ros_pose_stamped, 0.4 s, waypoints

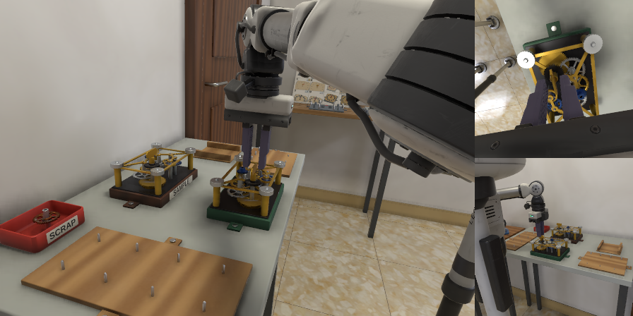R 578 9 112, 0 0 -100, 100 -1 0, 18. Base. Camera 470 513 294, 25 -91 -33, -96 -29 6
pose: {position: {x: 0.5777, y: 0.0091, z: 0.1120}, orientation: {x: 0.709, y: 0.705, z: 0.001, w: 0.001}}
gripper: {position: 0.0176}
base: {forward: 0.0000, left: 0.0000, turn_left: 0.000}

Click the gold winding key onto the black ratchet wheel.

pose: {position: {x: 0.5752, y: -0.0133, z: 0.1539}, orientation: {x: 0.709, y: 0.705, z: 0.002, w: 0.002}}
gripper: {position: 0.0576}
base: {forward: 0.0000, left: 0.0001, turn_left: 0.000}
